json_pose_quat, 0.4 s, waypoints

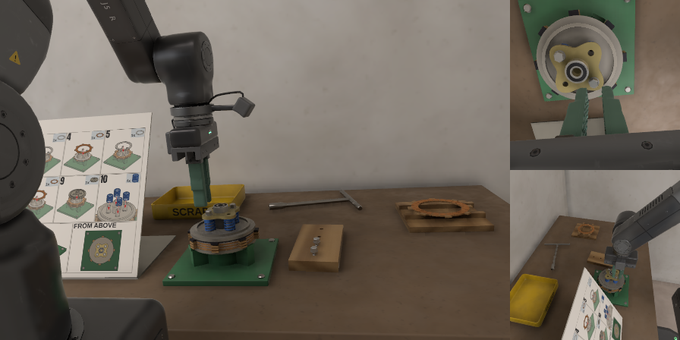R 421 -99 946, 0 0 -100, -100 -1 0, 14. Base. Camera -218 -307 1128, 96 17 -21, 16 -98 -8
{"arm": {"position": [0.421, -0.099, 0.946], "rotation": [0.001, 0.709, -0.705, 0.001], "gripper": 0.014}, "base": [0.000, 0.000, 0.000]}

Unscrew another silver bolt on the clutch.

{"arm": {"position": [0.421, -0.101, 0.944], "rotation": [0.000, 0.712, -0.703, -0.001]}}
